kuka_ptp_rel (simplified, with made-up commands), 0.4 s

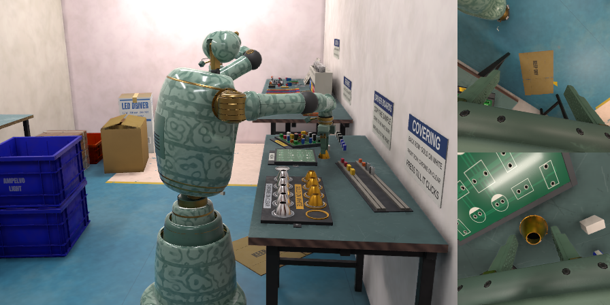R joints 103 -1 -103 49 -112 96 -119, 621 -13 37, 0 -1 -100, 65 76 -1, 57. L joints 126 1 73 109 22 120 24, 290 544 272, 0 0 -100, 0 100 0, 110. Torso joints 226. Base. Camera -429 -1731 564, 31 91 -26, 94 -33 -2

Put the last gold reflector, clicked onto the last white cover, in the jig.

R: PTP_REL {A1 -1.05, A2 -0.19, A3 -0.20, A4 -0.45, A5 -0.16, A6 -1.02, A7 0.31}
